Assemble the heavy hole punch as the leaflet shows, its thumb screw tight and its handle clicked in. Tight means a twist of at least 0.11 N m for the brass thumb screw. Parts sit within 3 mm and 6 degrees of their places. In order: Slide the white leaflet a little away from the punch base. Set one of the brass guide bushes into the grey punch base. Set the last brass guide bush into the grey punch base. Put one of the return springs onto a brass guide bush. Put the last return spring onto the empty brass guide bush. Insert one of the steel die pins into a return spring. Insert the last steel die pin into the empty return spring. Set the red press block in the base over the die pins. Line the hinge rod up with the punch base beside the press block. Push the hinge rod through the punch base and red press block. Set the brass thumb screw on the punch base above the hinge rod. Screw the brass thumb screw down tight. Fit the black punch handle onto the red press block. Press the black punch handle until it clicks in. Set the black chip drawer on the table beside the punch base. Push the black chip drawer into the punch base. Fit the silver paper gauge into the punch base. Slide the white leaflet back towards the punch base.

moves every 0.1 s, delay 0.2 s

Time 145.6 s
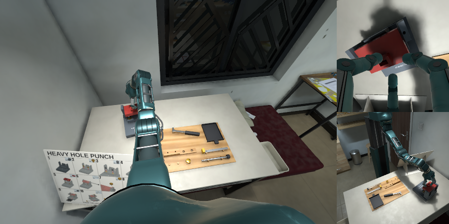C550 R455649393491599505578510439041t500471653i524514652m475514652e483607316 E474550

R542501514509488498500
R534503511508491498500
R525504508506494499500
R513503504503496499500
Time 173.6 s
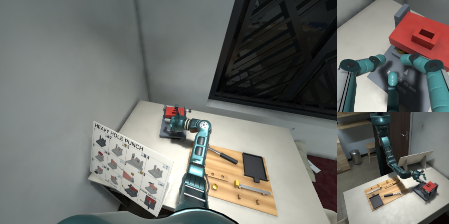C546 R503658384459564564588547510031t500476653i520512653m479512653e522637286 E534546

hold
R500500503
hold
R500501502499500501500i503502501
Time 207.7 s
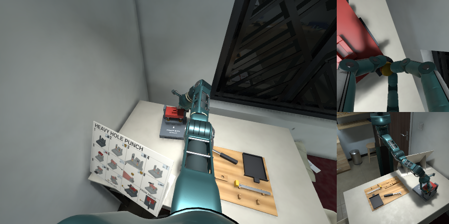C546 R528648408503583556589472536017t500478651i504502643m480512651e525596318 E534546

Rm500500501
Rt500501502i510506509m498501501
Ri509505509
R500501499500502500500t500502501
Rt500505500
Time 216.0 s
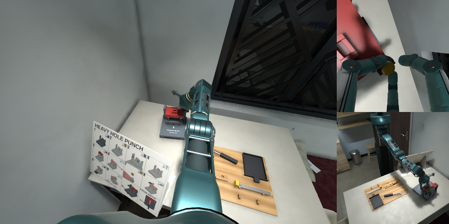C546 R528648407505583555590472533025t500479653i517510652m481511653e525598317 E534546

R499501500500534500500t500509495i490494494m514492494
R499500500500535500500t500516492i483490489m522487489
R499500501501535500500t500518491i483490488m523487487
R499499501501534500500t500517492i490494493
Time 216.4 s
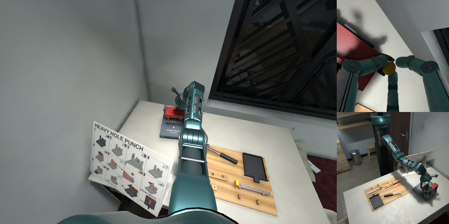C546 R528649407529583547596472491016t500480652i507504647m482510652e518607314 E534546

R499499501500535500500i492495495
R500499501500535500500
R500499500501535499500
R500500500501532499500
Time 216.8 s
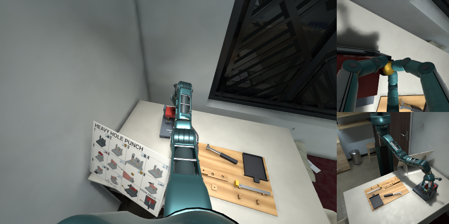C546 R529649407548584527579472445014t500481652i505503647m482510652e511605316 E534546

R499500500501520500500
hold
hold
R500500500500500500500
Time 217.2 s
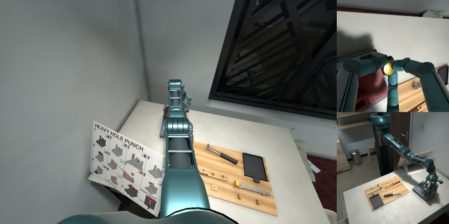C546 R529649406555583512558472424014t500480652i505503647m483510652e507596320 E534546

hold
Ri492495494m521487489
Rt500513494i494496495m516490492
R500499500t500504499i498499499m506497498
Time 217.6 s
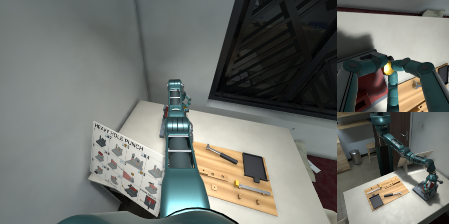C546 R529649406555583512558472424014t500480652i505503647m483510652e507596320 E534546

R501499500500499500500t500499500i501500500m499500500
R501498500500498500500t500499500i501501500m499501500
R501498500500495500500t500499499i502501500m499501499
R501499501500483500500t500499499i503502500m498501499
R502500500500470500500t500497499i503502500m498501499
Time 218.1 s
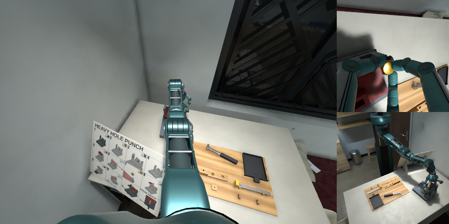C546 R529648406554583514561472426018t500478652i506504647m481511653e507598319 E534546

R502500499500462500500t500498500
R501500500500458500500t500500501i503501501
R500500501500457501500t500500501i508505503
R500500501499457501500i510506504m500500501
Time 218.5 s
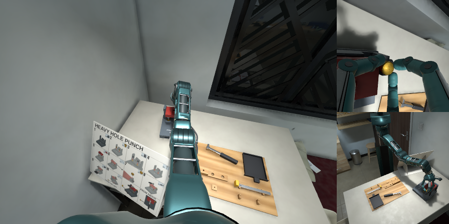C546 R529648407541583539589472465023t500476652i509505647m479512652e514608314 E534546

R500501500499458500500i509505504
R500500500500461500500i506504503
R500500499500469501500
R500499499500483501500i502501501
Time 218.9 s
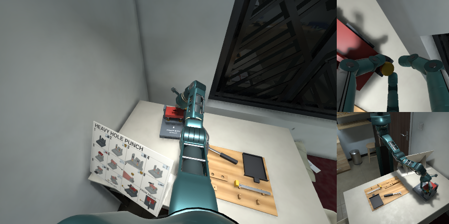C546 R528648408512583555593472522031t500476653i519511652m479512653e523602316 E534546

hold
R500500500499499500500
hold
hold
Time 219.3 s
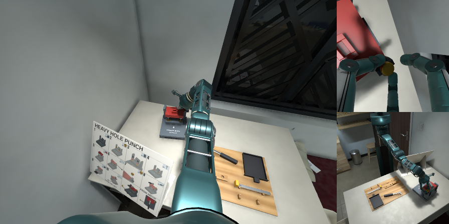C546 R528648408503583556589473537032t500476653i521512652m479512653e526595318 E534546

hold
R500500499500501500500t500505500i496498500m504498500
R499501499500502500500m505497500
R499501499500502500500t500505500i496497500
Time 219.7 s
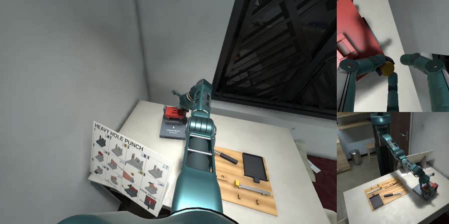C546 R528648408503583556589473536031t500477653i520512652m479512653e526595318 E534546

R500501500500505500500t500501500i496497500m500500499
R500502500500516500500t500504499i497498499m505497498
R499501500500527500500t500511495i490494494m513492493
R499501500500533500500t500516492i484491490m520489490
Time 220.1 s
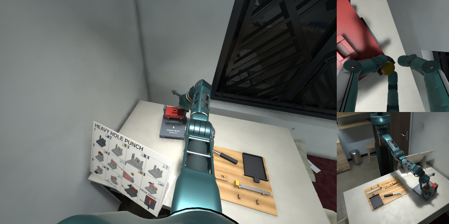C546 R528649408509583555593473526024t500479653i515509652m481511653e524600317 E534546

R499500500500535500500t500518491i483490489m523487487
R499500500500535499500i489494493
R499500500500535499500
R499500500501535500500
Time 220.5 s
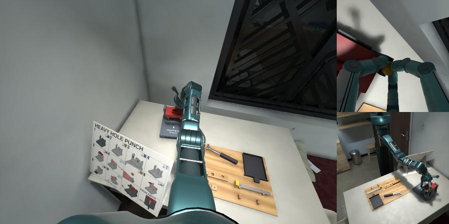C546 R528649407534583543594472479013t500481652i505503646m482510652e516608314 E534546

R499500500501535500500
R499500500500535500500
R499500500500533500500
R499500499501520500500
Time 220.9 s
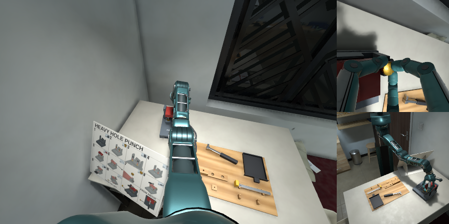C546 R529649407551583521571472436013t500481652i505503646m482510652e509602318 E534546

R499500499501507500500
hold
hold
Rt500513494i494496496m516490492
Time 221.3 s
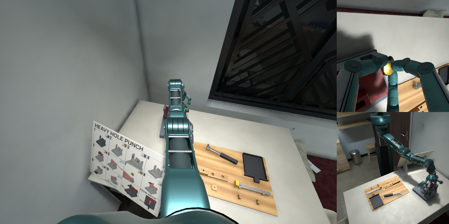C546 R529649406554583512559473424013t500481652i505503647m482510652e507597320 E534546

R500499500499499499500t500505498i498499498m506497497
R501499500499498499500t500499500i501500500m499500500
R501498500500495500500t500499500i502501500
R501498500500483500500t500498500i503502501m499501500
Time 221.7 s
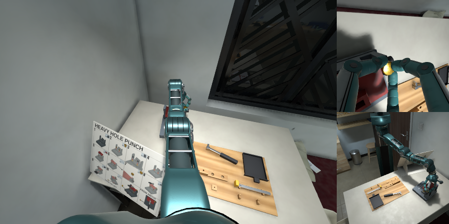C546 R529648407554583512560472425015t500480653i504502646m481511652e507596320 E534546

R501499500500470500500t500498500i503502501m499501500
R501500499500462500500t500496500i504502501m497502500
R501500500500459500500m497502499
R501500501500457500500t500499500i507504502m499501500
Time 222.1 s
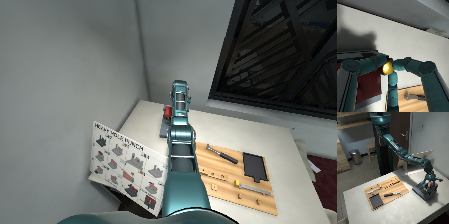C546 R529648407546583531583472452021t500477653i508505647m479512653e512606315 E534546

R501500501500456501500i509505504m501500500
R501500500500458501500i509505504
R501499500500461500500i507504503
R500499500500469500500t500499500
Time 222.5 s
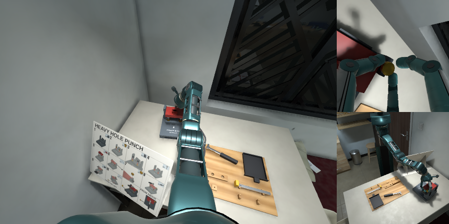C546 R528648408519583553596472509029t500476653i516509651m478513653e521605315 E534546

R500499499499483501500i503502501
R499500499
hold
hold
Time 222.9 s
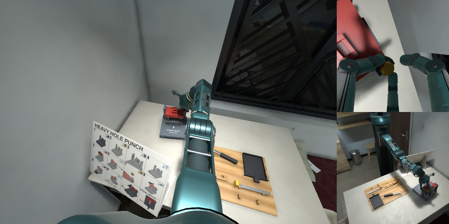C546 R527648408503583556589473537033t500475653i521512652m479512652e526595318 E534546

Rt500505500i497498500m504498500
R500501499500502500500t500506500i496498500
Rt500506500m502499500
R500501500500504500500t500506499i496498500m500500499
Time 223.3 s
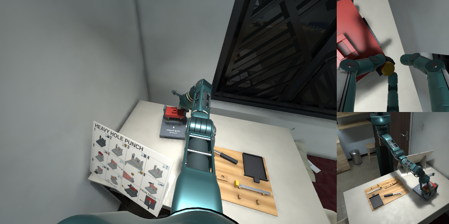C546 R528648408503583555589473536028t500479653i519511652m480512653e525596318 E534546

R500501500500516500500t500500499i496498500
R500501500500528499500i496498500
R500501500500534499500t500508497i494496497m509495497
R500500500500535500500t500515494i487492492m517490492
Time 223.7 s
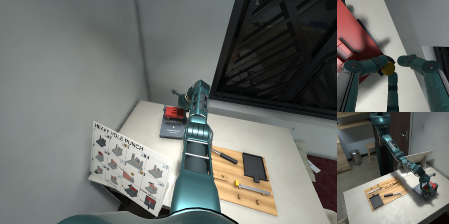C546 R528649407516583553595472516025t500480652i515509652m479512652e522604315 E534546

R500500500501535500500t500520491i482490488m523487488
R500500501501535500500t500514494i493496495m515491492
R501500500500535500500t500511495i500500499m513493494
R501500500500534500500t500513494i498499498m515491492
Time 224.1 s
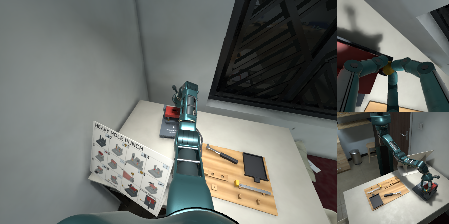C546 R529649407540583539590472467014t500482652i505503647m482511652e514608314 E534546

R501500500500535499500t500514494i497498498m516491492
R501500500501532499500t500516493i495497497m518489491
R500500499501520500500t500517492i494497497m519489490
Rt500518491i493496496m520488489
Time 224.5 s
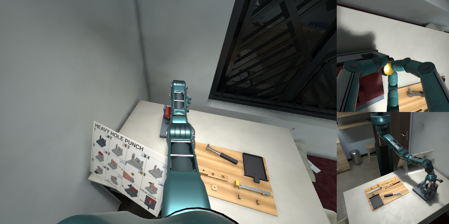C546 R529649407554583515563472428014t500481652i505503646m482511652e508598319 E534546

R501500499500501500500t500519490m521488488
R500500499
hold
Rt500514493i496497497m516490491
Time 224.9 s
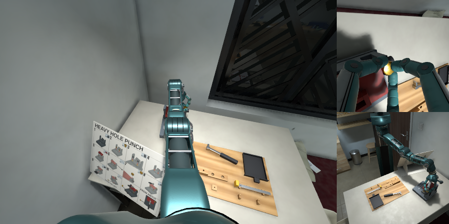C546 R529649406555583512558473424013t500481652i504502646m482510652e507596320 E534546

Rt500505498i499499499m506497498
R501499499500499501500t500499500i501500500m499500500
R502499500500498500500t500499500m499501500
R502499500500495500500t500499500i503502501m498501500
R501499500500483500500t500499500i503502501m498501500
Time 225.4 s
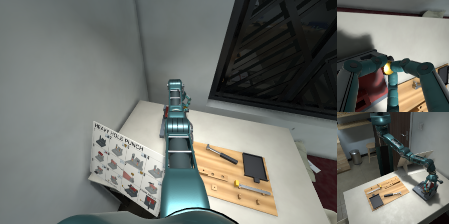C546 R529648406554583513559473424016t500479653i504502646m481511652e507597320 E534546

R501499500500470500500t500497500i504502501m497502500
R501500500499462500500t500497499
R501500500499458500500i504502501m499501500
R500500500500457501500i508505503m501500500
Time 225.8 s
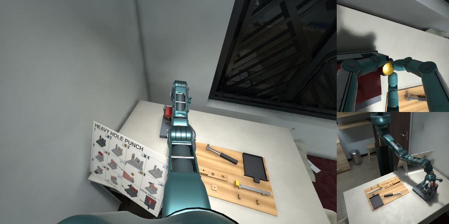C546 R529648407546583531583472452023t500476653i508505647m478513652e512606315 E534546

R500500500500456501500i510506504
R500500500500458500500i509505504
R500500501500461500500i506504503
R500500500499469501500i504502502
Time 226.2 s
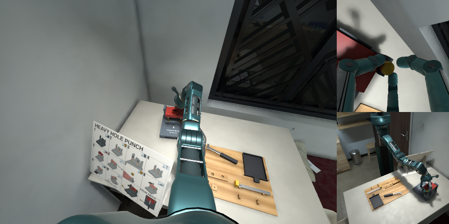C546 R528648408519583553595472510030t500475652i517510650m478513652e521605315 E534546

R500499499499483501500
hold
hold
hold
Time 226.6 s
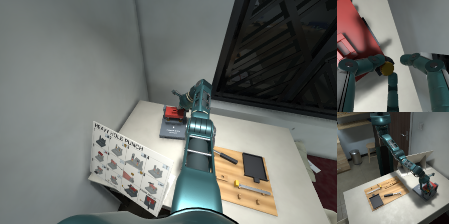C546 R527648408503583556589473537033t500475652i521512652m478513652e526595318 E534546

R500500500500501500500t500504500i497498500m504498500
R500501499500502500500t500509500i496498500m508495500
R500501499500502500500t500504500m504498500
R499501500500504500500t500499500i496498500m499500500
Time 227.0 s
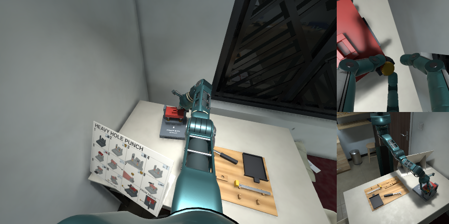C546 R528648408503583556589473535027t500479652i519511652m480511653e525596318 E534546

R499501500500516500500i496498500
R499501500500528500500t500504499i497498499m506497498
R499501500500534500500t500511496i490494494m515492493
R499500500500535500500t500517492i484491489m522487488
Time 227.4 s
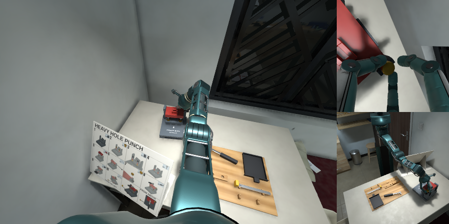C546 R528649407515583553595473515024t500479652i515508652m480512653e522604315 E534546

R499500500500535500500t500518491i483490489m524486486
R500500501501535499500i490494494
R499500500501535499500
R499500500500534500500
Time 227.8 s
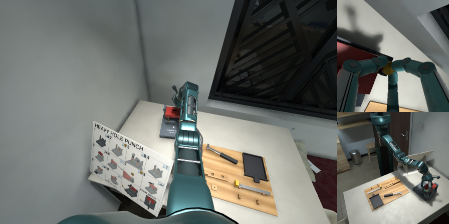C546 R528649407540583539590472467014t500481652i505503646m482510652e514608314 E534546

R500500500500535500500
R500500500500532500500
R499500500501520500500
hold
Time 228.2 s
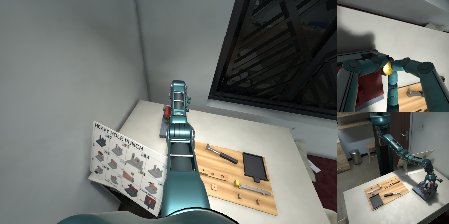C546 R529649407554583515563472428014t500481652i505503646m482510652e508598319 E534546

R499500499500501501500
hold
hold
R500500500t500513494i494497496m517490491
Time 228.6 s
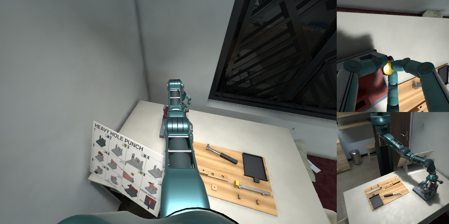C546 R529649406554583512559472424014t500481652i505503647m483510652e507596320 E534546

R500499500500499500500t500505499i498499499m506496498
R501499500500498500500t500499500i501500500m499500500
R501498500500495500500t500499500i501501500
R502499500500483500500t500499499i503502501m498501500
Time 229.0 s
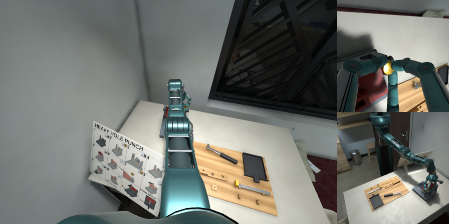C546 R529648406554583512560472425014t500479653i504502646m482510653e507597320 E534546

R502499500500470500500t500498499i503502500
R502500500500462500500t500497499i504502500m498501499
R501500500500458500500t500497500
R500500500500457500500t500499500
